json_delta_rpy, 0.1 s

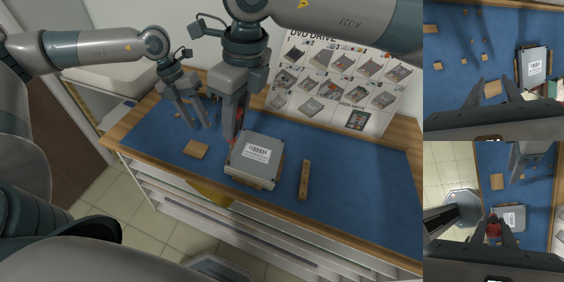R 417 100 200, 0 -1 -100, 96 -27 1, 33. L 506 238 79, -1 -40 -92, -2 -92 40, 50. Camera 126 32 509, 59 25 -77, 39 -92 0

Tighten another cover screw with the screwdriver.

{"right": {"rotation": {"roll": 0.0, "pitch": -0.1, "yaw": -11.9}, "grip": 0.18}, "left": {"position": {"x": -0.3, "y": -0.1, "z": 0.2}}}
